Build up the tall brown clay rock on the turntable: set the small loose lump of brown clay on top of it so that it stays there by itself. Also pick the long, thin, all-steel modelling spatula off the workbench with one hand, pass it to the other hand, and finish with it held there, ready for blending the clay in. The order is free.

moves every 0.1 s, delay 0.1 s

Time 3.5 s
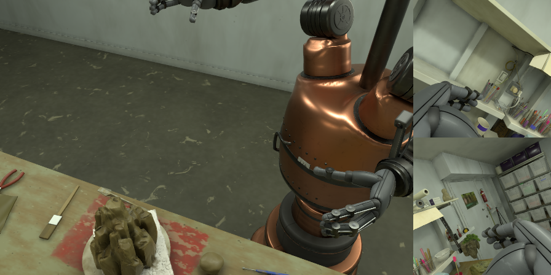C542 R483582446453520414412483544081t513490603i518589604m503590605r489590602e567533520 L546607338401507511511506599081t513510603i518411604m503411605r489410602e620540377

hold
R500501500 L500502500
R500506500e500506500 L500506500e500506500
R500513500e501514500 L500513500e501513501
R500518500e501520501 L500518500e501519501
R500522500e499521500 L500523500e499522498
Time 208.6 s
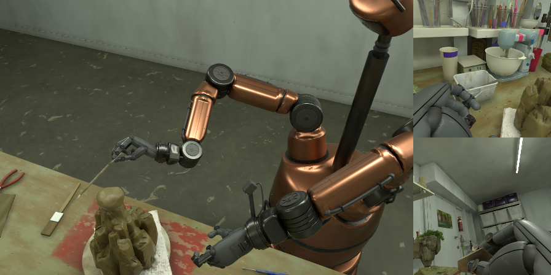C542 R437682432422514439444443560000t512534603i520543605m505544605r492536547e511672514 L498670355435561544556500583026t514487590i513434591m505463562r492466555e611623385

hold
hold
hold
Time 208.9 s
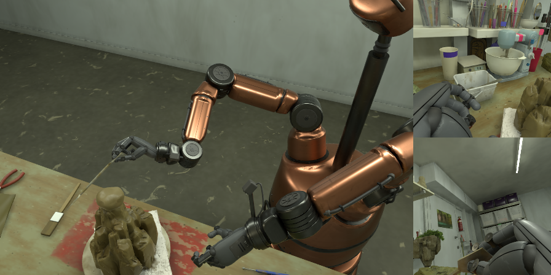C542 R437682432422514439444443560000t512534603i520543605m505544605r492536547e511672514 L498670355435561544556500583026t514487590i513434591m505463562r492466555e611623385

hold
hold
hold
hold
Rt507527486m499483489
hold
hold
hold
hold
hold
hold
hold
hold
hold
hold
hold
hold
hold
hold
hold
hold
hold
hold
hold
hold
hold
hold
hold
hold
hold
hold
hold
hold
hold
hold
hold
hold
hold
hold
hold
hold
hold
hold
hold
hold
hold
Rt507527486m498482488
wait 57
Rt507526486m498482487
hold
hold
hold
Rt506527486m499484489
hold
hold
hold
hold
hold
hold
hold
hold
hold
hold
hold
hold
hold
hold
Rt505527486m499485490
done
